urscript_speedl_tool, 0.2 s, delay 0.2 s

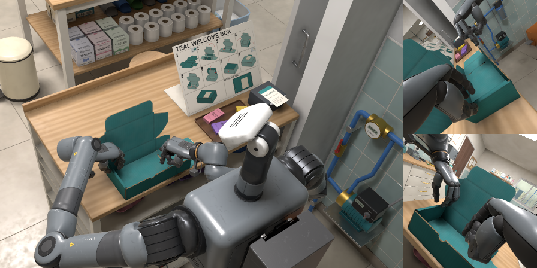R -1 1228 1011, -40 91 12, -74 -40 55, 0, tips 24 44 81, 23 47 124, 6 44 75, -13 40 67. L -176 1263 991, 9 99 13, -77 15 -62, 20, tips 16 -31 123, 25 -67 125, 6 -67 124, -14 -66 121. Base. Camera 1357, 8 73 68, 99 -10 0

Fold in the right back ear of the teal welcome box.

speedl(in_tool([-0.217, 0.002, -0.058, 0.39, 0.50, 0.06]), a=5) # right
rq_move(255) # right
set_thumb([0.000, 0.000, 0.000]) # right
set_index([0.000, 0.000, 0.000]) # right
set_middle([0.000, 0.000, 0.000]) # right
set_ring([0.000, 0.000, 0.000]) # right
speedl(in_tool([0.051, 0.007, -0.027, -0.09, -0.06, -0.40]), a=5) # left
rq_move(164) # left
set_thumb([0.000, 0.013, -0.001]) # left
set_index([0.002, -0.012, -0.002]) # left
set_middle([0.000, -0.010, -0.001]) # left
set_ring([-0.002, -0.012, 0.000]) # left
set_base([0.000, 0.000, 0.00])
